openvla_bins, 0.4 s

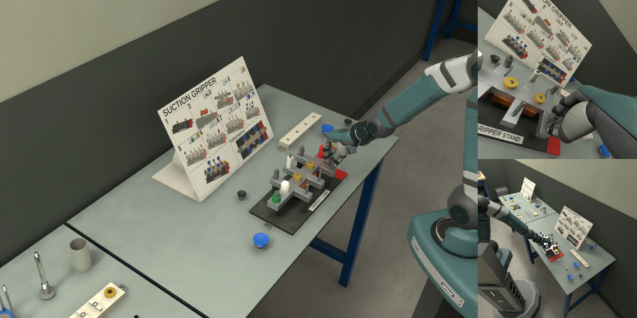R 279 5 1587, -8 76 65, -57 -57 59, 6, tips 15 35 124, 24 56 126, 6 56 125. Base. Camera 1906, 5 -78 -62

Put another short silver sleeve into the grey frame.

128 134 133 128 128 128 0 128 128 128 128 128 128 128 128 128 128 128 128
